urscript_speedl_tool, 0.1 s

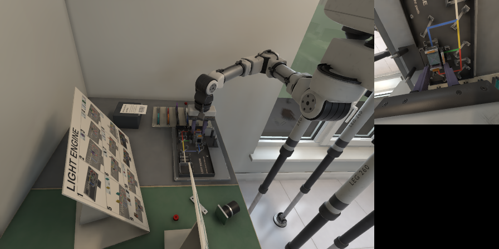R 102 534 670, 0 100 0, -100 0 -10, 35. Base. Camera 1389, 6 60 80, 100 -10 0

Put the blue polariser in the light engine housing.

speedl(in_tool([0.001, 0.002, -0.099, 0.00, 0.00, 0.00]), a=5)
rq_move(174)
set_base([0.000, 0.000, 0.00])
